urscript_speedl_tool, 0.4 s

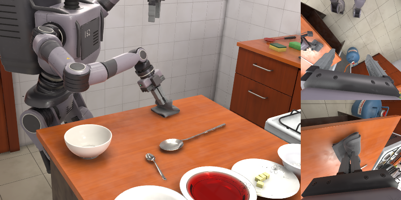R 81 600 1362, 53 85 -4, 68 -39 62, 8. L 34 328 1679, 0 100 0, 22 0 97, 94. Camera 650, 2 40 92, 100 -5 0

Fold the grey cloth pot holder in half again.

speedl(in_tool([0.002, -0.013, 0.005, -0.07, 0.00, 0.03]), a=5) # right
rq_move(172) # right
speedl(in_tool([0.000, 0.000, 0.000, 0.00, 0.00, 0.00]), a=5) # left
rq_move(0) # left
